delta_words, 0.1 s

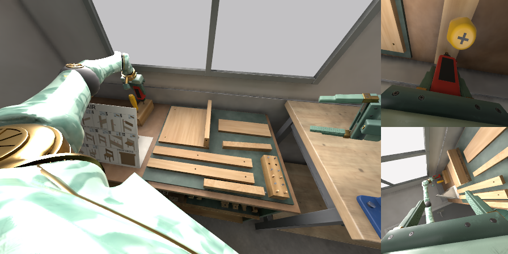R 385 265 273, -78 37 51, 31 93 -20, 98. L -311 455 678, 7 97 25, -98 1 22, 42. Base. Head 33 49. Camera 613, 0 76 65, 100 0 0

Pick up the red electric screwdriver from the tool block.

R right 0 tipaway 0 L up 18 tipaway 0 close 10 B500500500
